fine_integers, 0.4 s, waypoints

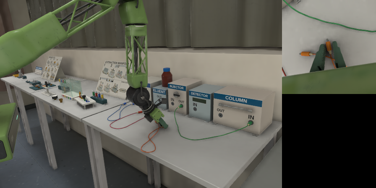R 825 87 4, 57 0 -82, 0 -100 0, 23. Base. Camera 306 -784 489, 40 87 -28, 90 -43 -8
82478,8651,445,29930,14,9457,2277,0,0,0

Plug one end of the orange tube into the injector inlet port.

82493,8648,348,29931,17,9448,0,0,-5,-3
